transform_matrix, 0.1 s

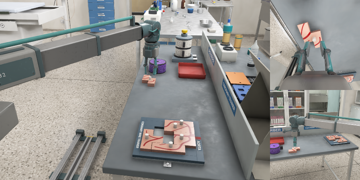R 574 742 70, 1 0 -100, 97 -25 1, 32. Base. Camera 666 -429 537, -13 89 -44, 99 15 -1
matrix: 0.255 0.967 0.006 0.574 0.967 -0.255 -0.003 0.742 -0.001 0.006 -1.000 0.070; gripper: 0.032
base: 0.000 0.000 0.000

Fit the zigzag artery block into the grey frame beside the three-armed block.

matrix: 0.253 0.968 0.005 0.572 0.968 -0.253 0.001 0.747 0.002 0.004 -1.000 0.061
